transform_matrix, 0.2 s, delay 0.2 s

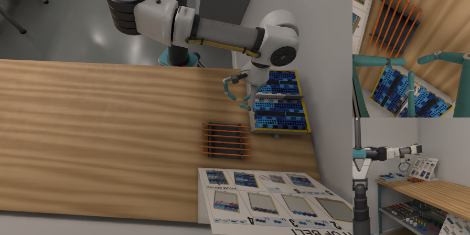R 571 -456 98, 12 -21 -97, -47 85 -24, 29, tips 0 -20 167, 20 11 168, -18 11 168. Base. Camera 511 -807 682, -19 28 -94, 84 55 0
matrix: -0.873 -0.471 0.123 0.571 -0.487 0.848 -0.210 -0.456 -0.005 -0.243 -0.970 0.098; gripper: 0.029; thumb: 0.000 -0.020 0.167; index: 0.020 0.011 0.168; middle: -0.018 0.011 0.168
base: 0.000 0.000 0.000

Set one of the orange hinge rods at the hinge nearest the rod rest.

matrix: -0.877 -0.461 0.133 0.569 -0.480 0.842 -0.247 -0.516 0.002 -0.281 -0.960 0.081; gripper: 0.018; thumb: 0.000 -0.016 0.167; index: 0.014 0.008 0.167; middle: -0.013 0.007 0.167
